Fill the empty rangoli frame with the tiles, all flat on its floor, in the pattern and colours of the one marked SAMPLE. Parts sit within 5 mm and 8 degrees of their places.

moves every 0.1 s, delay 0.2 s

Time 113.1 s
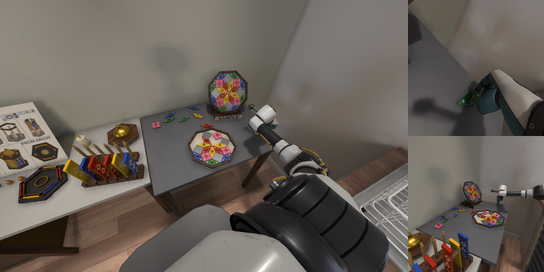C550 R599657400502600502578497563001t514534624i517557625m506544569r491540561l480539556e587601301

R500480498t502510497m500500497r500500497l500500498
R496475498
R487473498m500500497r499501498l500501498
R476477498500499500500
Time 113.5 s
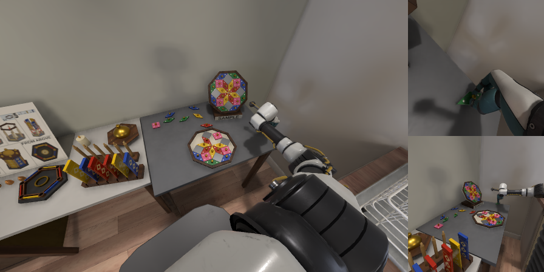C550 R599650399502600502578497563001t515534624i517557625m507544566r491540558l479539553e591597301

R464482497500498500500m500501498l500501499
R455488496500498500500m500501498r500501499l500501499
R448493496500498500500
R444496496499498500500
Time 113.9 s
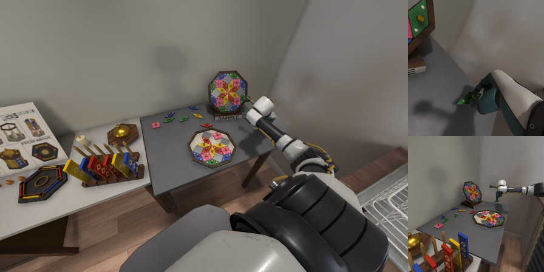C550 R586643399502600502577497564001t515534624i517557625m507545563r490541557l478541552e589599302

R444498496499498500500t503510497r500502499
R444498497500498500500
R444499496500498500500
R444499496500497500500
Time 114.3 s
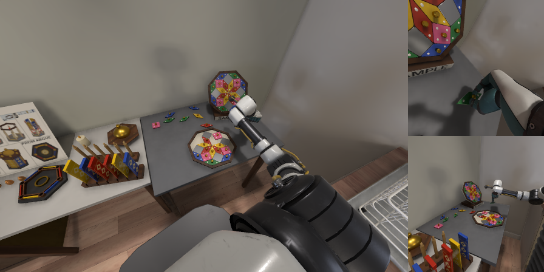C550 R561643397502600502575497566001t515534624i517557625m507545563r490543556l478541551e571612304

R444499496
R445498496500498500500
R445498496500498500500
R447500495500498500500
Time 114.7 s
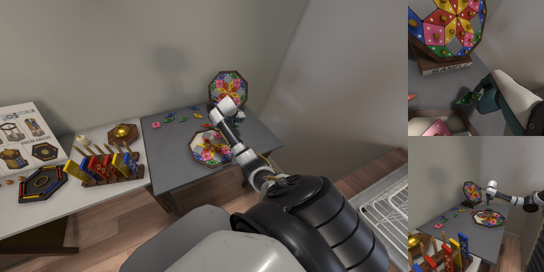C550 R542643396502600502573497568001t515534624i517557625m507545563r490543556l478541551e549619305

R452501496500498500500
R459505496500498500500
R470509497
R481512497501499501500
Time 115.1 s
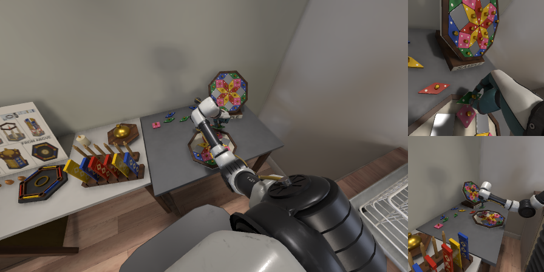C550 R521645394503600502571497571001t516534624i517557625m507545563r490543556l478541551e531620303

R492512499
R498510499
hold
R500500498
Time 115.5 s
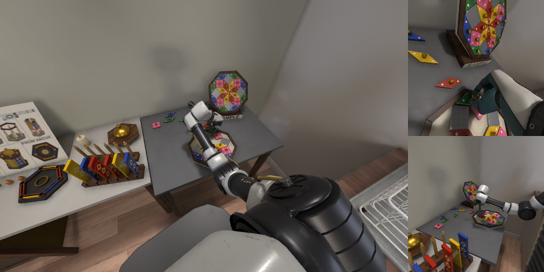C550 R518649394502600502570497571001t516534624i517557625m507545563r490543556l478541551e527621302

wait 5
R500498499
hold
hold
R501500498
R501503498500499500500
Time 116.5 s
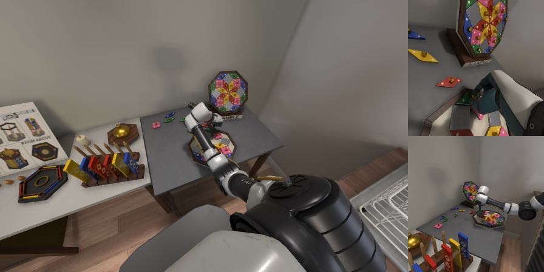C550 R518650394502600502570497571001t516534624i517557625m507545563r490543556l478541551e527621301

R501506498
R500507499
R500506499
R499504499
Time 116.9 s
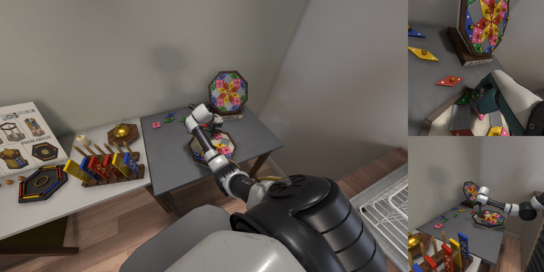C550 R518652394502600502570497572001t516534624i517557625m507545563r490543556l478541551e528622301

R499502499
hold
hold
hold
